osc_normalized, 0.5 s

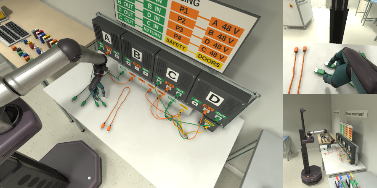R 476 -61 852, -15 -56 -82, -97 25 0, 16, tips 15 25 124, 15 69 126, 6 43 74, -10 40 66, -21 39 60. Base. Camera 145 -603 1760, 47 32 -83, 60 -80 3

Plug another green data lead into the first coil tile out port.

[-0.028, -0.058, -0.091, -0.002, 0.002, 0.013, 0.66, 0.000, 0.000, 0.000, 0.000, 0.000, 0.000, 0.000, 0.000, 0.000, 0.000, 0.000, 0.000, 0.000, 0.000, 0.000, 0.000, 0.000, 0.000]
